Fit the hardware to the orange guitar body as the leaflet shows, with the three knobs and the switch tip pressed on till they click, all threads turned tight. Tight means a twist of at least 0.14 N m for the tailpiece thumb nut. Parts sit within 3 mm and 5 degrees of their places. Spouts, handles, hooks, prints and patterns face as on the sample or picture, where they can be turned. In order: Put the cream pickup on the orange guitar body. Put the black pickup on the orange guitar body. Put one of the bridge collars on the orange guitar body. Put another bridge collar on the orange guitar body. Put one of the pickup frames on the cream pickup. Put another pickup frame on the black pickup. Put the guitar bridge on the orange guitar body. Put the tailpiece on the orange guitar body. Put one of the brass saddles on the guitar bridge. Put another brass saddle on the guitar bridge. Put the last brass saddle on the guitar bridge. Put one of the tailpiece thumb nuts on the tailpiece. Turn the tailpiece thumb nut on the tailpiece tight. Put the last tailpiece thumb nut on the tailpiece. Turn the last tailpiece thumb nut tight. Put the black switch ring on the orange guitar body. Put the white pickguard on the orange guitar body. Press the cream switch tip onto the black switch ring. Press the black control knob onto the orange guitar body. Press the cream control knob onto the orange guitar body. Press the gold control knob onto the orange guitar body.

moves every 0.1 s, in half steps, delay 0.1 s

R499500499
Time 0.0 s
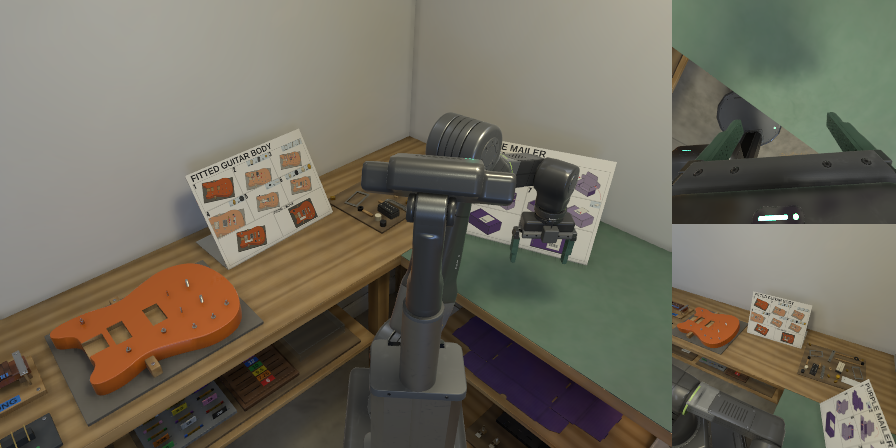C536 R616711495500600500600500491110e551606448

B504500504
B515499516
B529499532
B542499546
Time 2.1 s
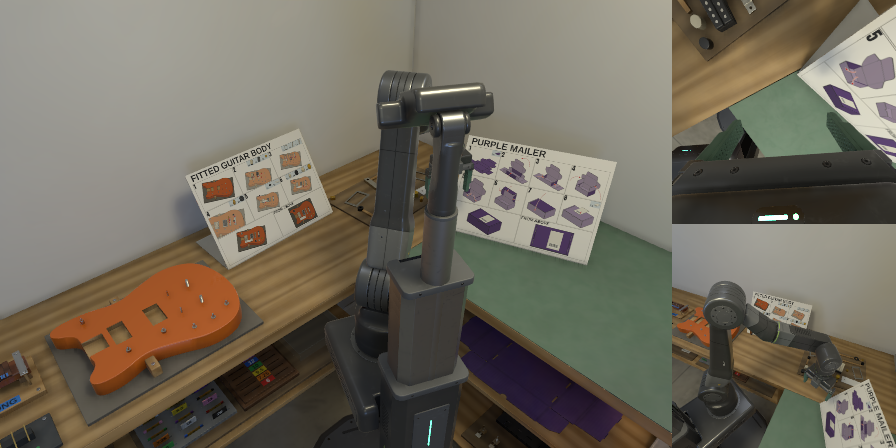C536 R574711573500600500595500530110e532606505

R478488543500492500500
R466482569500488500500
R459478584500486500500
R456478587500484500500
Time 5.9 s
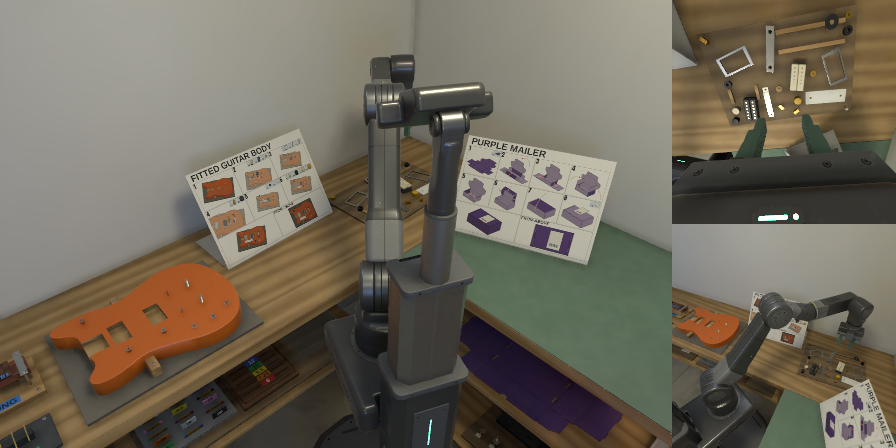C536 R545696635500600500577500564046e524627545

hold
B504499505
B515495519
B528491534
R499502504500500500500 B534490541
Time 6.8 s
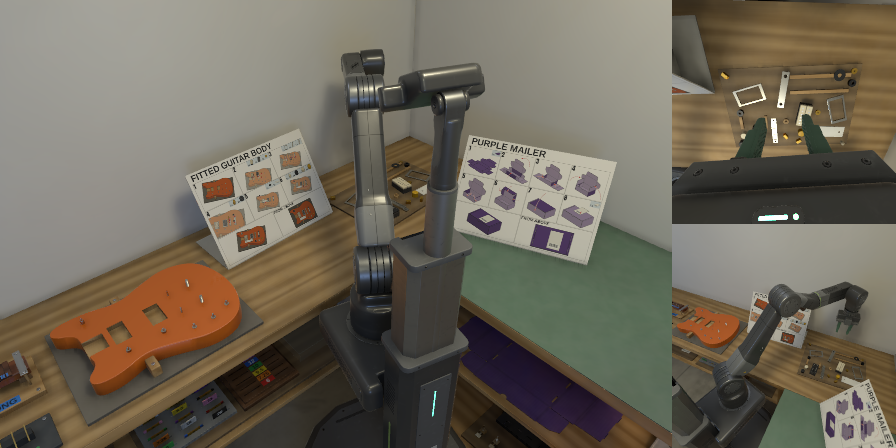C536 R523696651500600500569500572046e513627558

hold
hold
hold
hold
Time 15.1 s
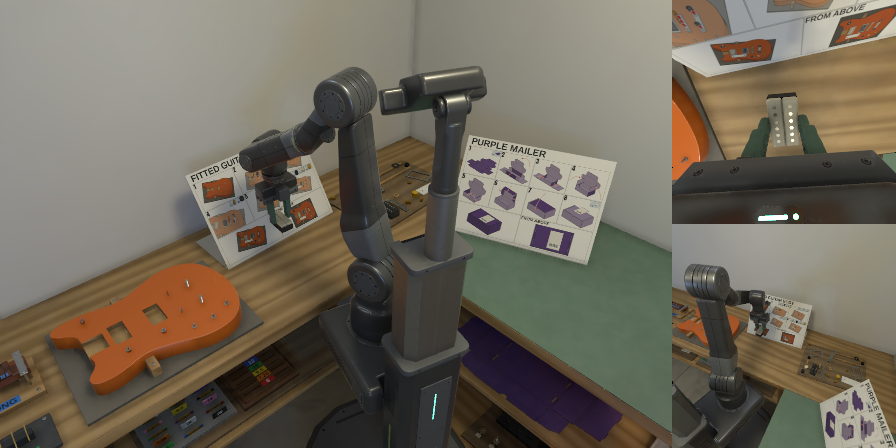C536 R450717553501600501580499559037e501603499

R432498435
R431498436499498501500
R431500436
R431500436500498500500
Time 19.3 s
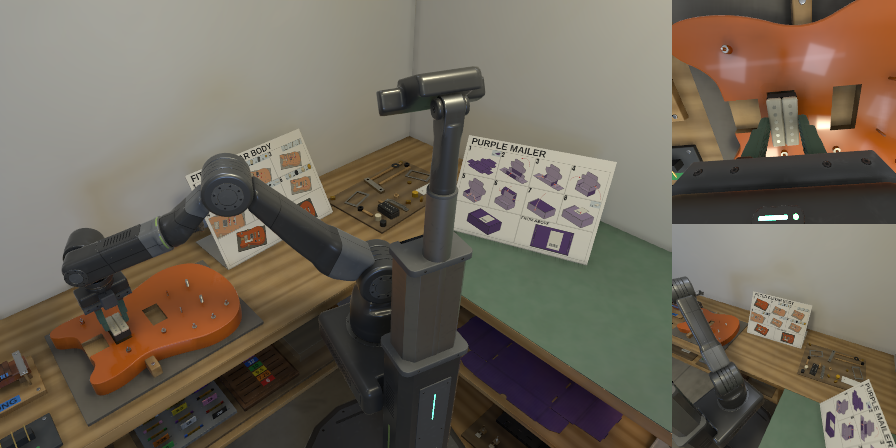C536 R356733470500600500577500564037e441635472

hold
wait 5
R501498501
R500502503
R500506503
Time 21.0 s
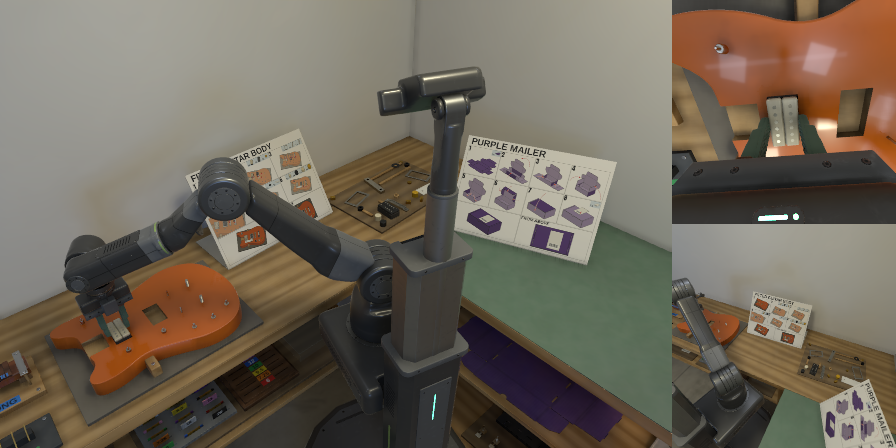C536 R356737470500600499577500564037e439638472

R500508503
R500510503
hold
R500498503
hold
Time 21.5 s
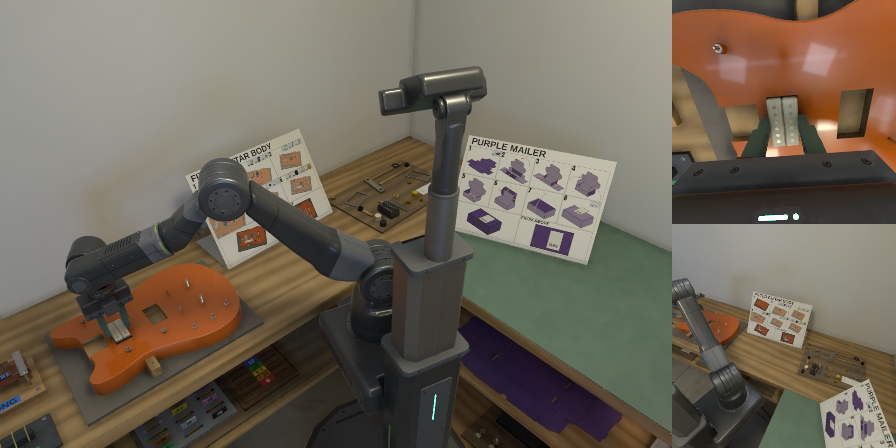C536 R356738470500600500577500564037e439638471

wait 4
R500500503
R500502506
hold
R499502504
hold
R499504501
hold
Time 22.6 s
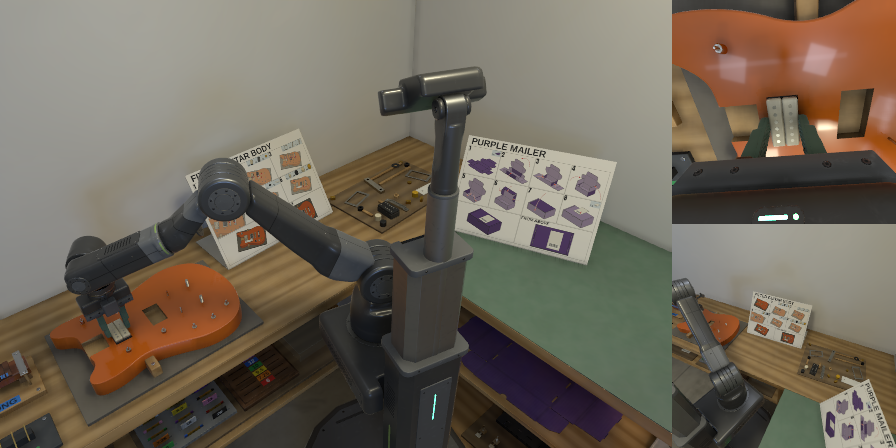C536 R356738470500600500577500564037e439638471

hold
R501504501
hold
R503502503
R504502504
hold
R503502506
R501504504
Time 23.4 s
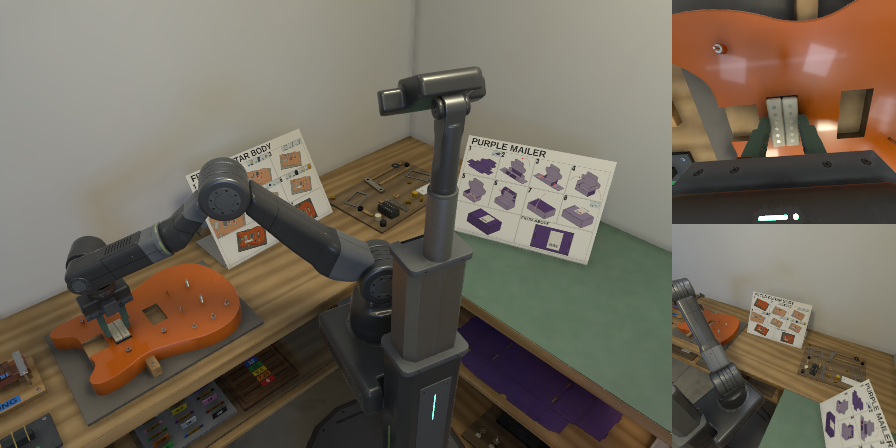C536 R356738470500600500577500564037e439638471

R500508503
R500510503
hold
R501500501
R501500504
hold
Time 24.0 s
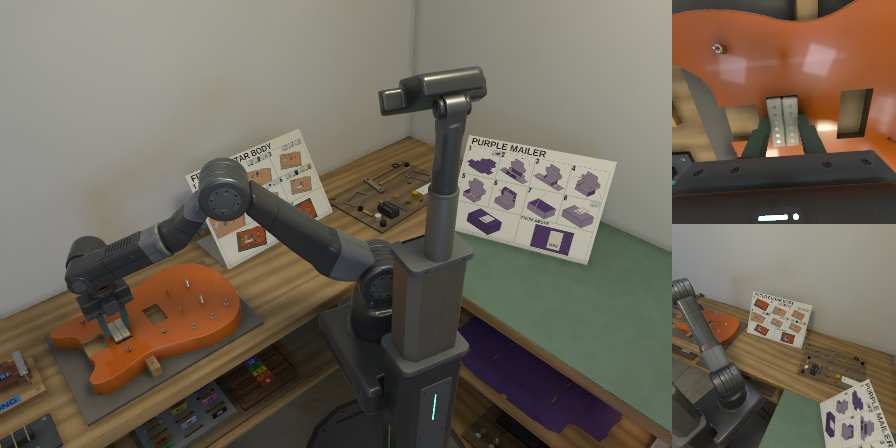C536 R356738470500600500577500564037e439638471

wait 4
R500502506
R497502506
R496502504
hold
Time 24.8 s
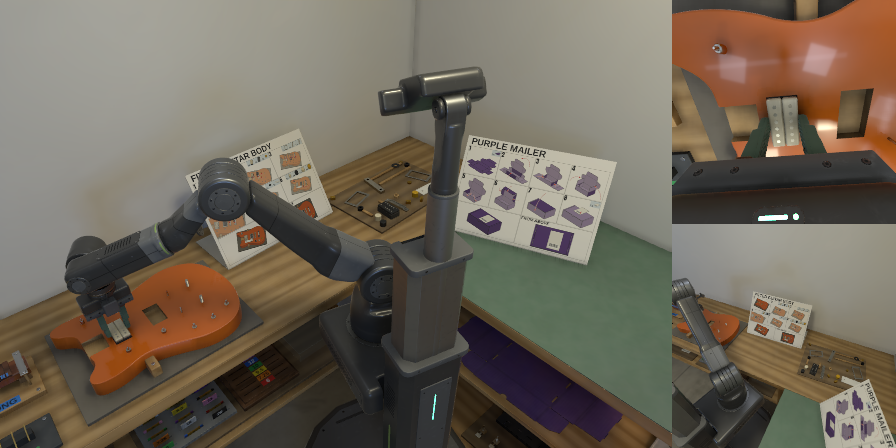C536 R356738470500600500577500564037e439638472

R496504501
R497504500
R500502500
R503502500
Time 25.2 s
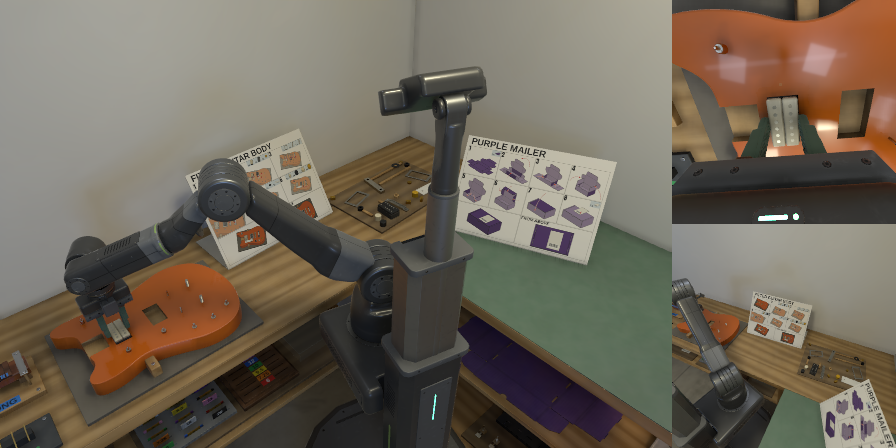C536 R356738470500600500577500564037e439638471

R504502501
R506502503
R504502504
R503502506
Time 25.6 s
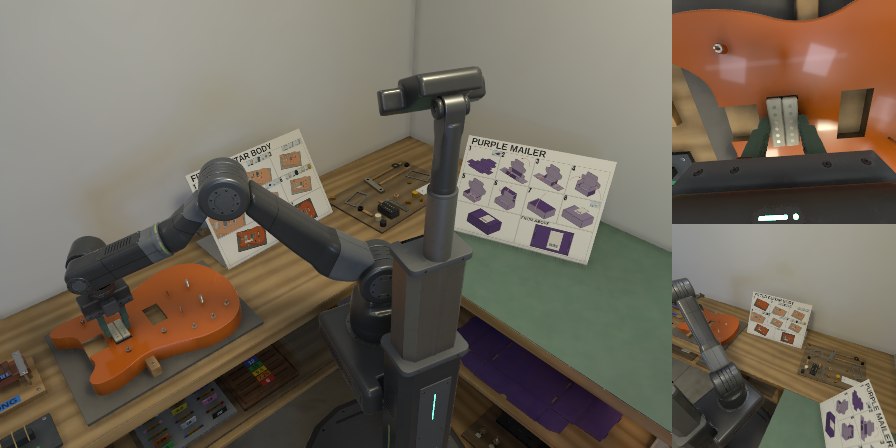C536 R356738470500600500577500564037e439638471

hold
R501502507
R500506506
R500510503
R499510501
R500500503
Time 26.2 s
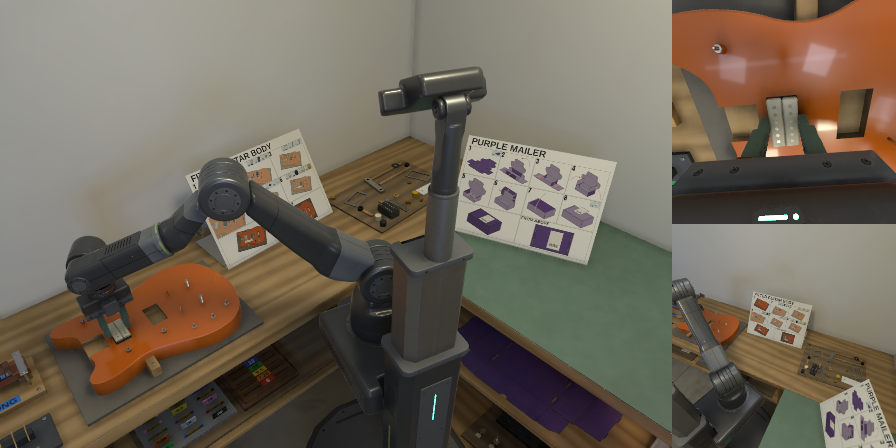C536 R356738470500600500577500564037e439638471

R500500506
hold
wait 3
R501498501500500500500
hold
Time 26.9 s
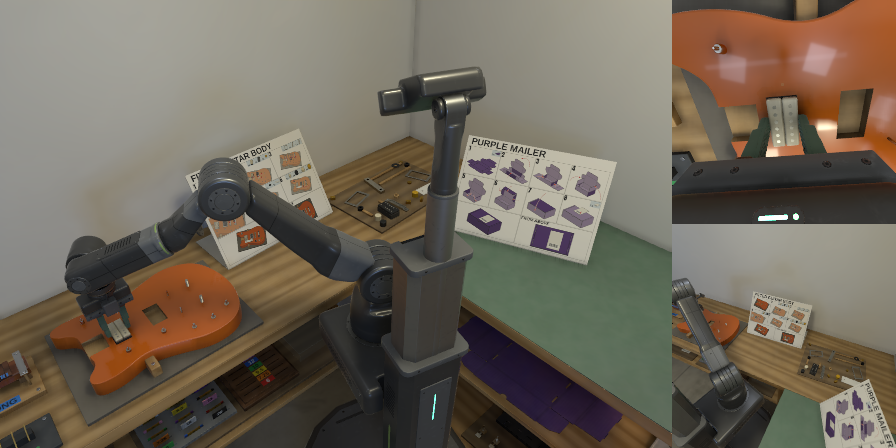C536 R356738470500600500577500564037e439638472

hold
hold
hold
R501498501
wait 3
R501498501500500500510
R501498501500500500508
hold
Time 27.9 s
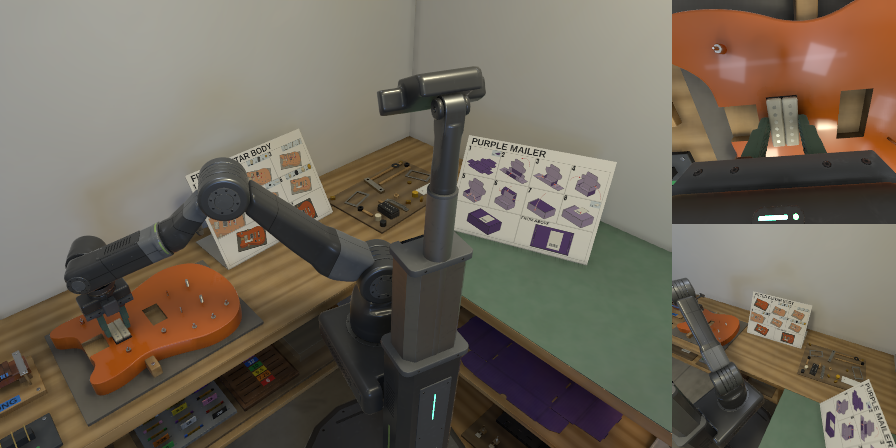C536 R356738470501600499577500564037e439638472

hold
R503492500
R501474504501500501500
R501458504
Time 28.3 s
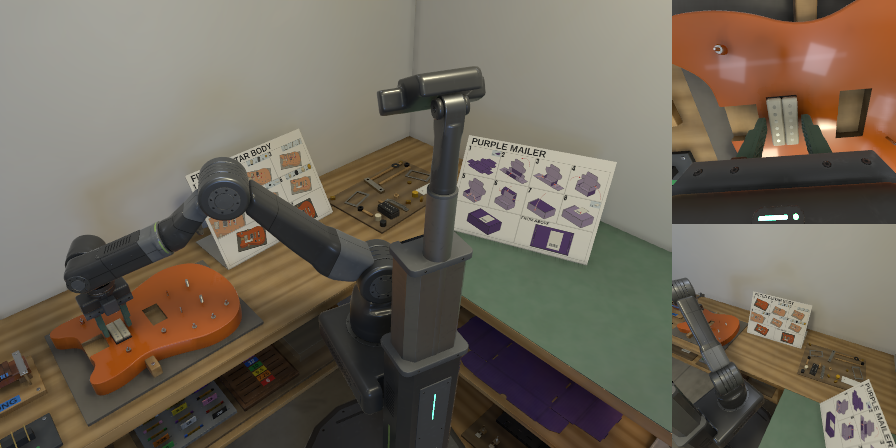C536 R356736471500600500577500564045e439637472

R503452503
R511460509
R531478523
R553492541
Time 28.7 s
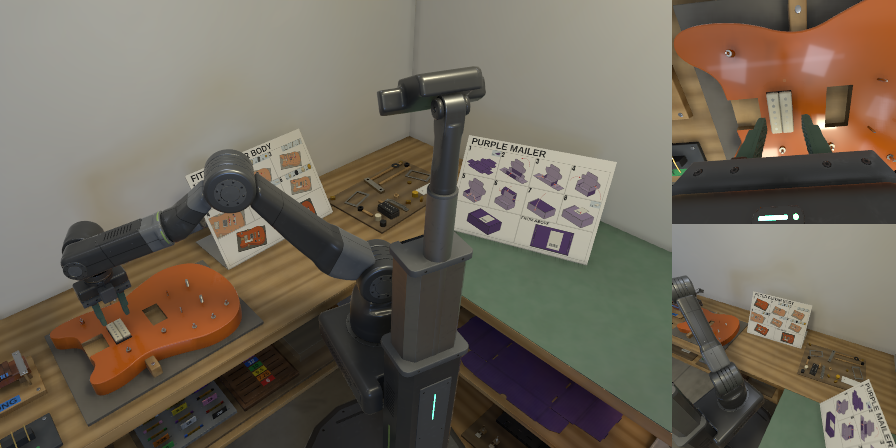C536 R358728472500600500577500564045e443634473

R572498555
R585498565
R588498568
R588498568500502500500
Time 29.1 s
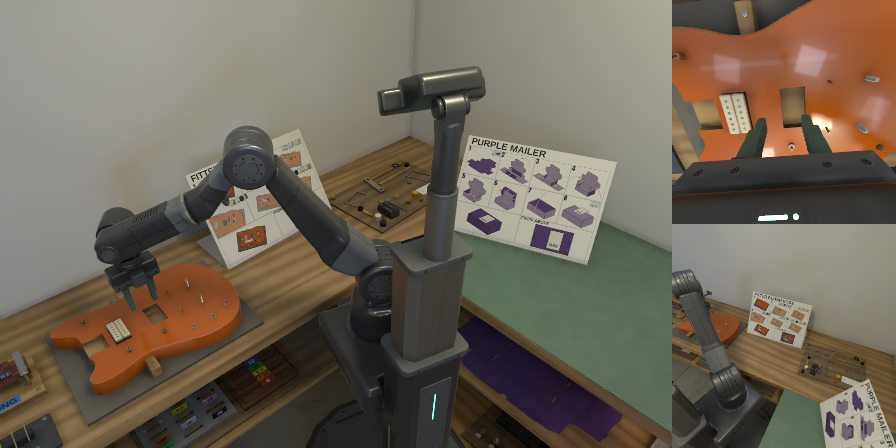C536 R374727485500600500577500564045e453624478

R589500567
R589498567
R588498568
R588498568501502499500
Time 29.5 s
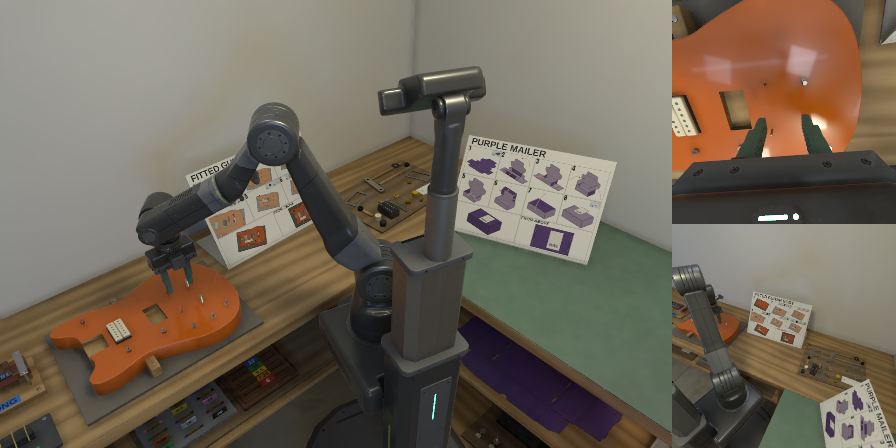C536 R393727500499600500577501564045e466615485

R589500567
R588498565
R588498565
R588498568
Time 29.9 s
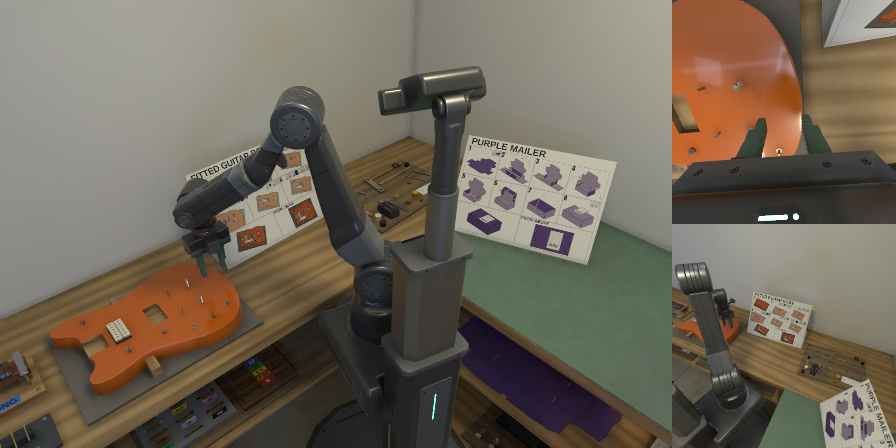C536 R412727514500600500578500563045e478609491

R588498568
R589500567
R589500567500502500500
R589498567
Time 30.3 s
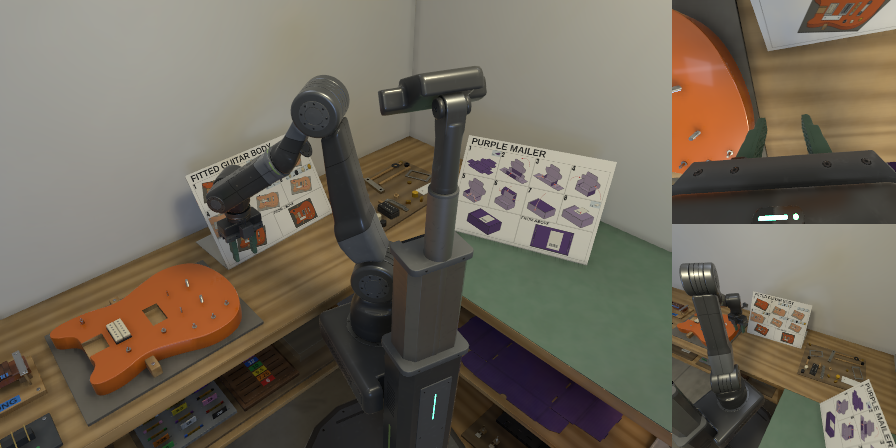C536 R431727529499600500578501563045e489606495

R588498568
R588498568
R586498567
R586498567501502499500
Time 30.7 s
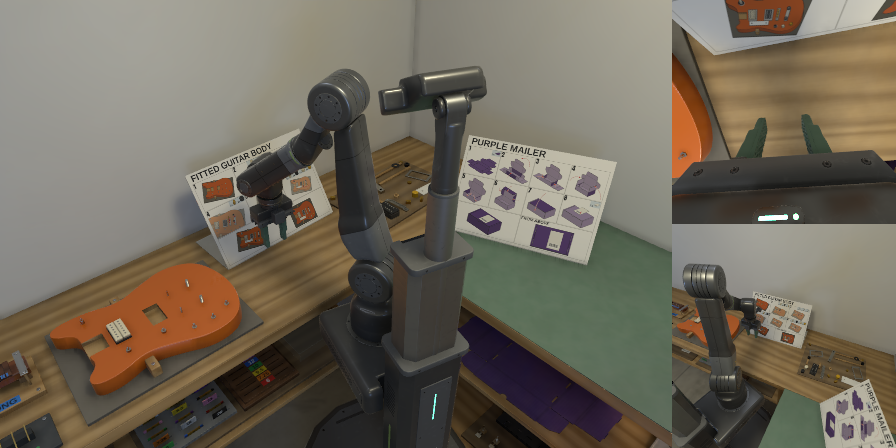C536 R450727544499600499578501562045e498604498

R586498570
R588500568
R588500568
R588498568
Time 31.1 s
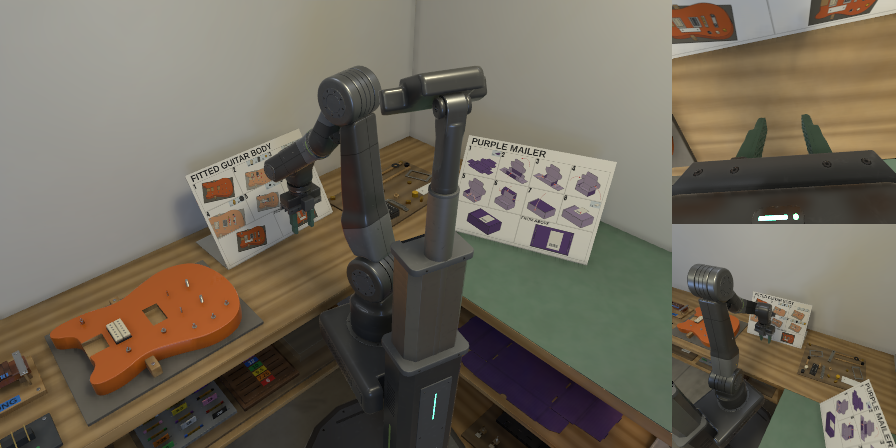C536 R469727558499600499579501562045e504603502

R588498568
R586500570
R588500571503502497500
R588500571
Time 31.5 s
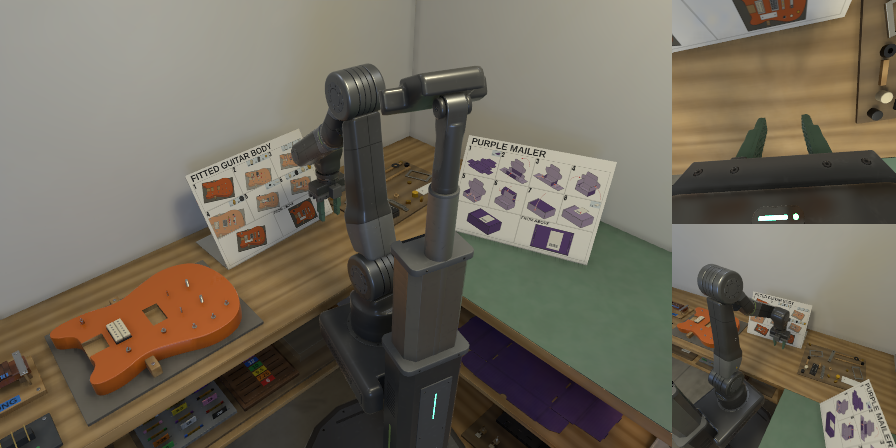C536 R486727571499600499579501562045e506604508

R586498570
R588498568
R588498568
R586500570500502500500
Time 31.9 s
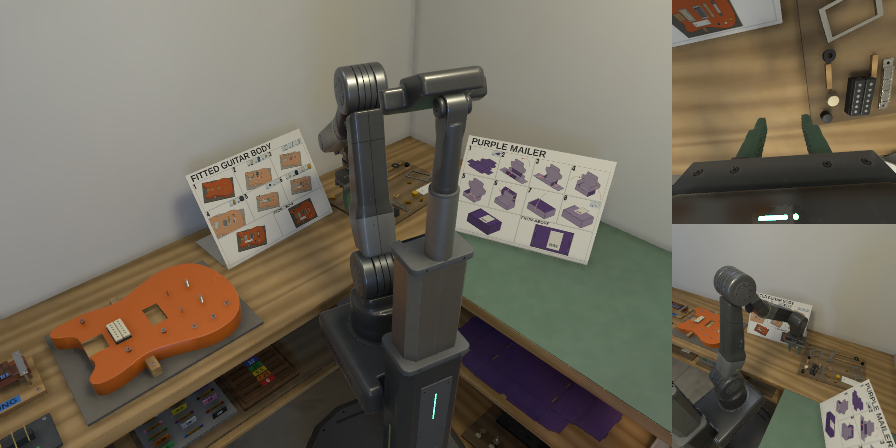C536 R508727587500600500579500561045e509606517

R586500570
R585510568
R578532561
R563544548
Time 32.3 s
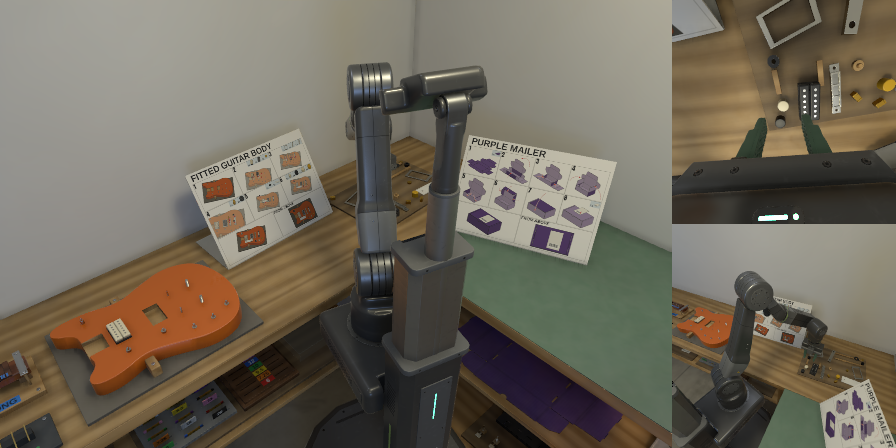C536 R527729602499600500580501560045e515610530

R535540528
R514526512
hold
R500500497
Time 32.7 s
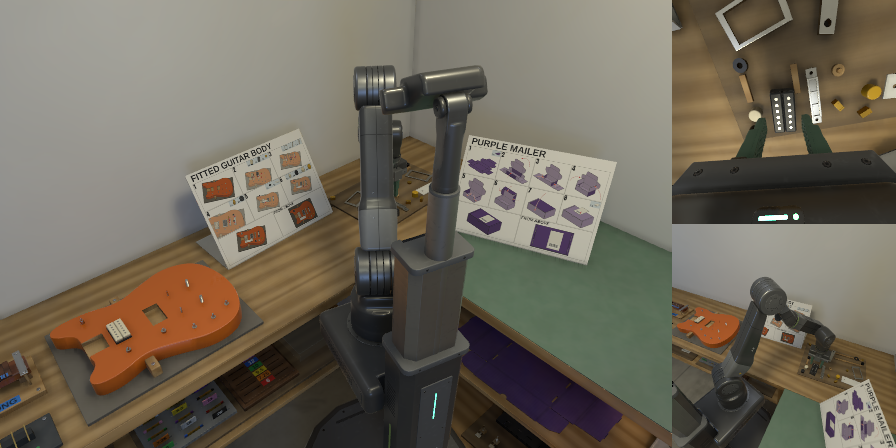C536 R534736608499600500580501560045e518615541

hold
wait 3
R497498497
R494498497
hold
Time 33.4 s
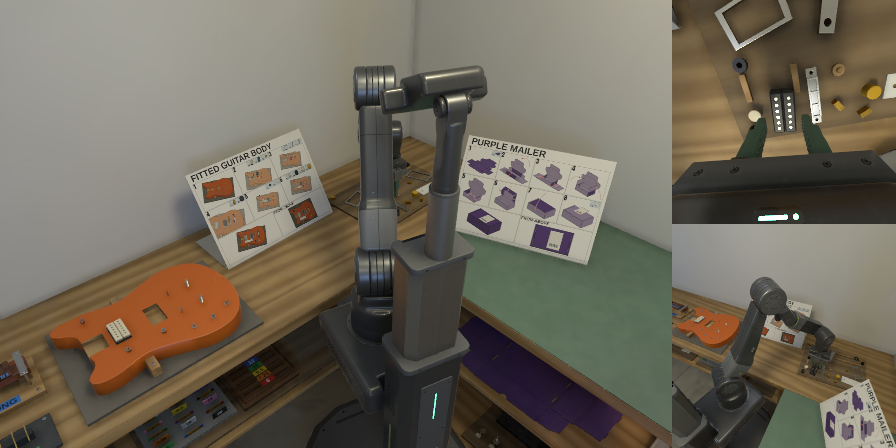C536 R534736608500600500580500560045e518615541

hold
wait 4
R500504497
R500510497
R501520499
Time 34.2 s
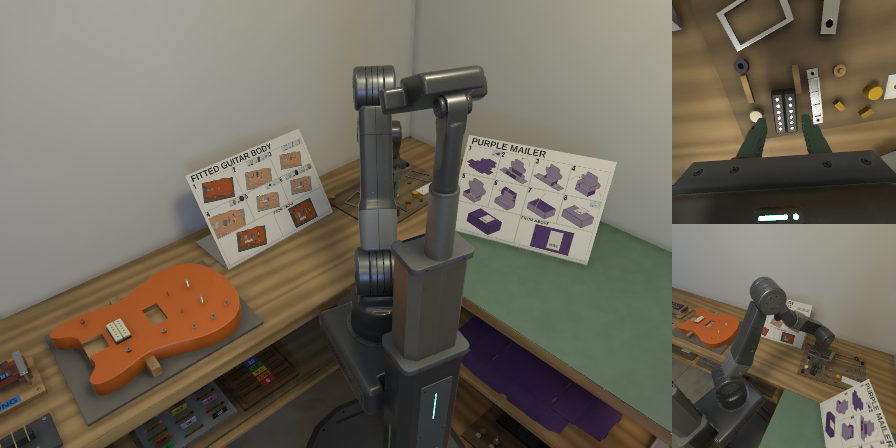C536 R533737608500600500580500560045e518615541

R501530499
R500536497
R501536496
R501526496
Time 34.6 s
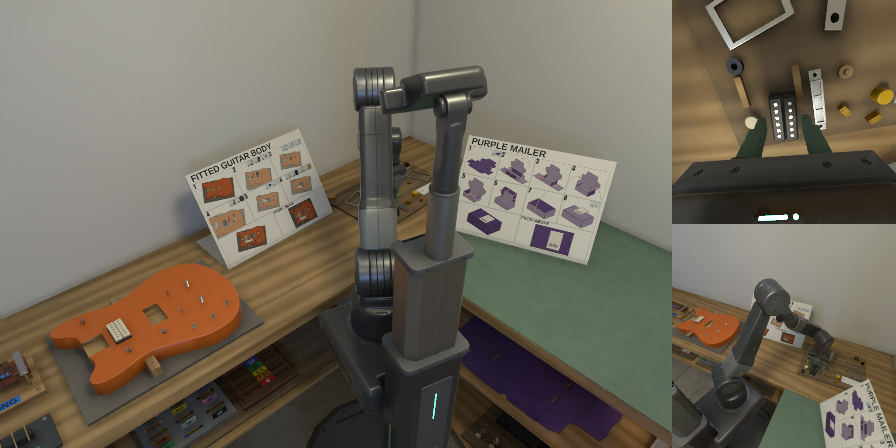C536 R533743608500600500580500560045e518618545

R500512497
R499502499
hold
hold
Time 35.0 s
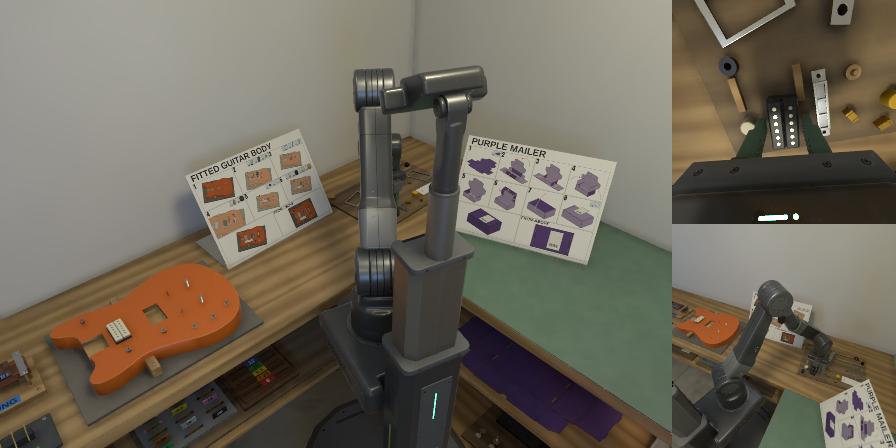C536 R534747608500600500580500560045e518619547

R500498497501500499460
R500498497501500499460
R500498497500500500460
hold
hold
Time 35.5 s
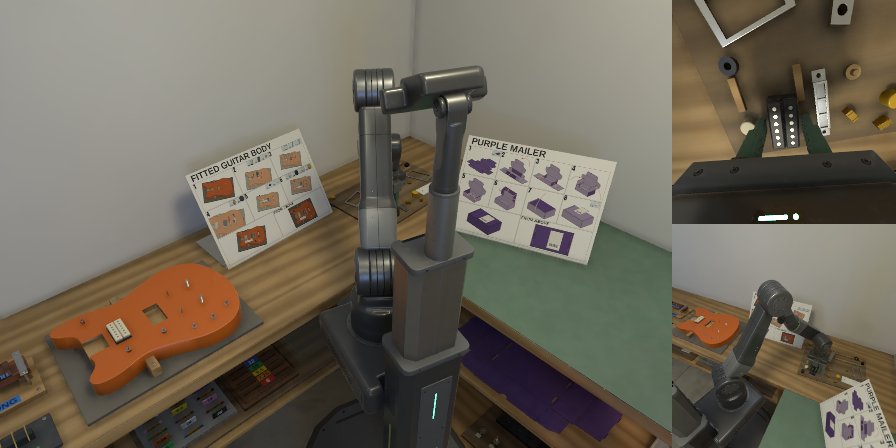C536 R534747607500600500580500560045e518619547

R499500499500500500490
R499492499500500500490
R499482499500500500490
R500456497
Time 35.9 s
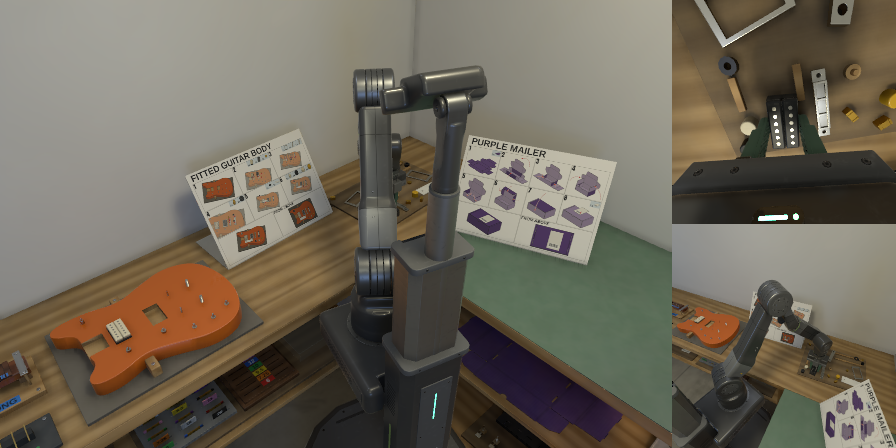C536 R534747607500600500580500560037e518619547

R499426496
R486416486
R465426472
R444450456
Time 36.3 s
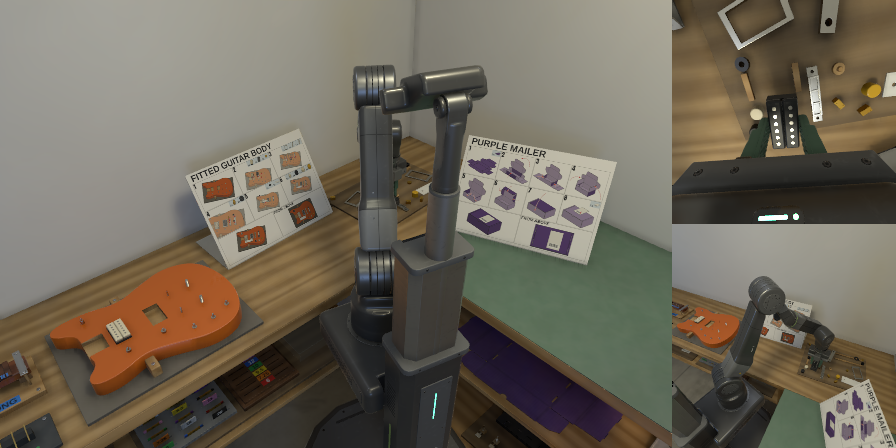C536 R533733606500600500580500560037e517614538

R428476442
R415494435
R412498432500498500500
R414498430
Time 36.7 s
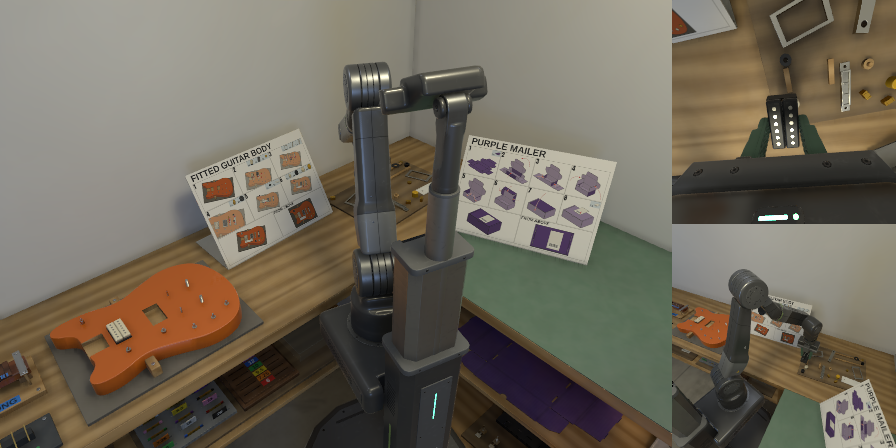C536 R518727595500600500580500560037e512608525

R414498430
R412500432
R414500433
R414500433499498501500
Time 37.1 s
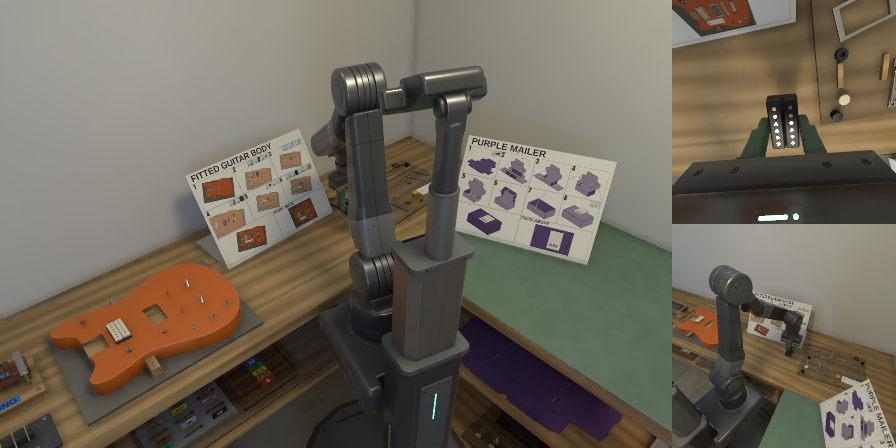C536 R498727580501600501579499561037e508605513

R412500432
R412498432
R414498433
R412498435
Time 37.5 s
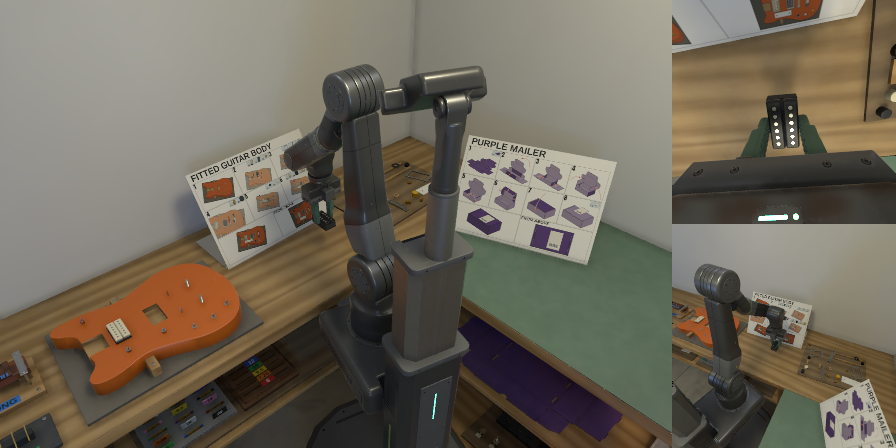C536 R479727566501600500579499562037e505604505

R414500433
R412500432499498501500
R411500433
R412500435
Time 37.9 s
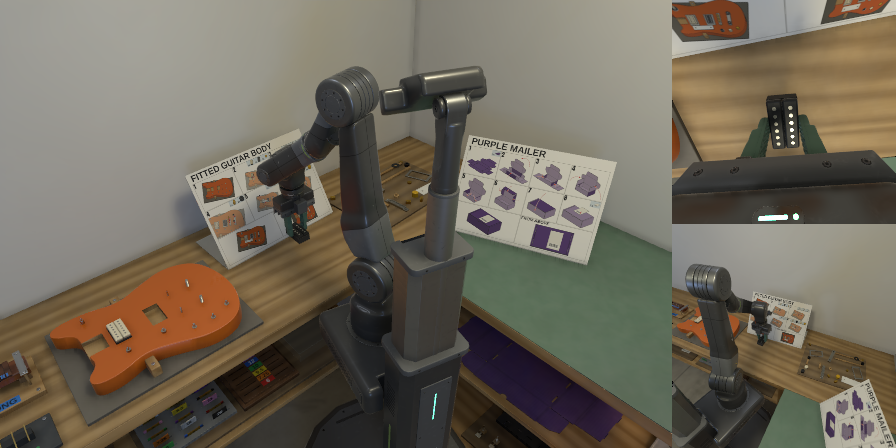C536 R460727551501600500578499562037e502603500

R412500435
R412500435
R414500433
R412498432499498501500
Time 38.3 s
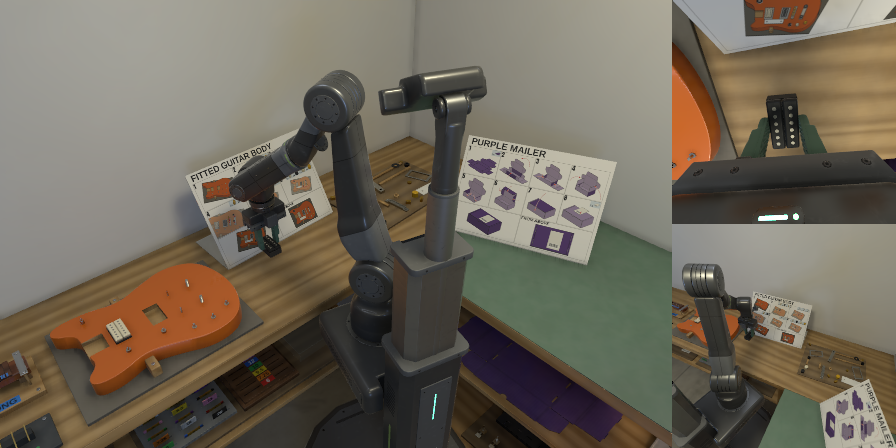C536 R441727537501600500578499562037e495604497

R411498433
R411500433
R412500435
R412500435
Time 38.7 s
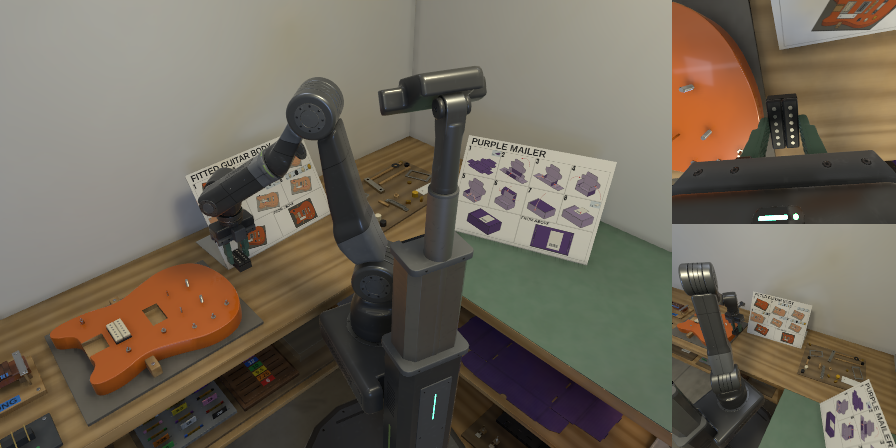C536 R424727524501600500578499563037e485607494

R412500435500498503500
R414500433
R414498433
R414498433
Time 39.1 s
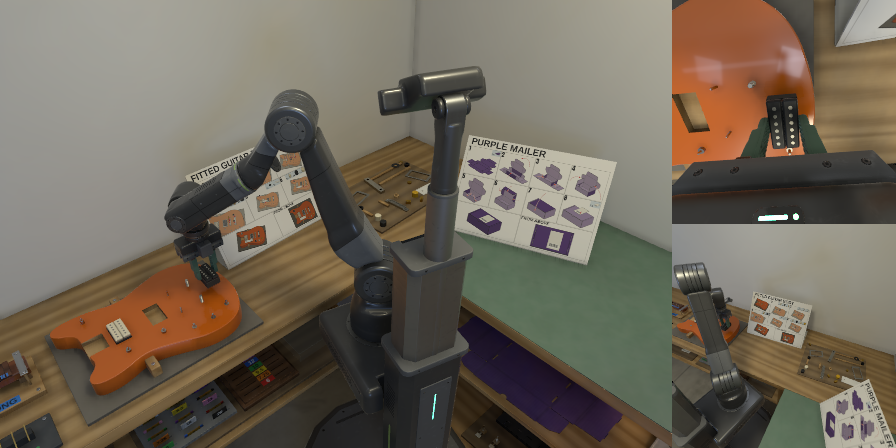C536 R403727507500600500577500564037e473611489

R415498435
R418506438500498500500
R421518440
R436528451
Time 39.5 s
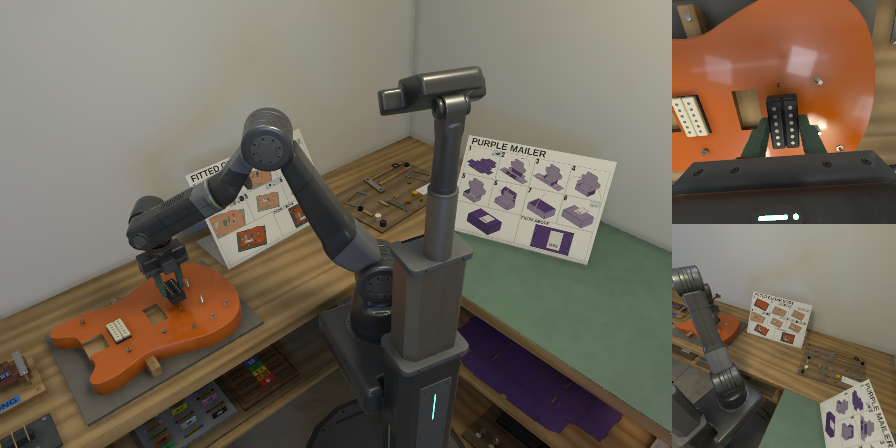C536 R384728493500600501577499564037e461618483

R462528470
R485520487
hold
R500500500
